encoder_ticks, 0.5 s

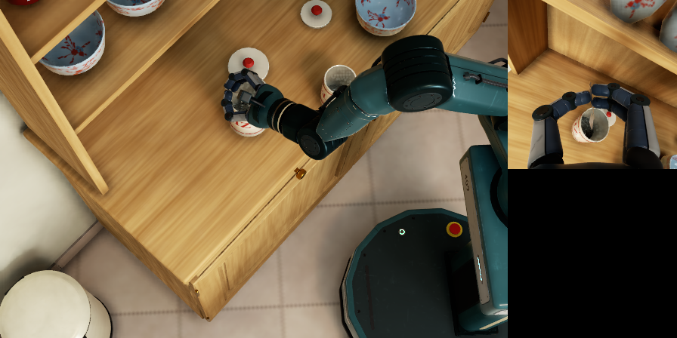R joints 75 -79 48 110 55 -52 44, 569 -249 1164, 70 -60 -39, -46 -79 40, 0, tips 0 -8 108, 10 5 109, -10 6 109. Torso joints 900. Camera 548 343 2408, -2 -33 -94, -100 5 0
2904,1144,2593,3296,2675,1452,2550,0,0,-8,108,10,5,109,-10,6,109,900

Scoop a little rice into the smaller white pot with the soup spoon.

3011,1100,2736,3223,2510,1448,2781,0,0,6,97,10,-9,99,-10,-6,101,899
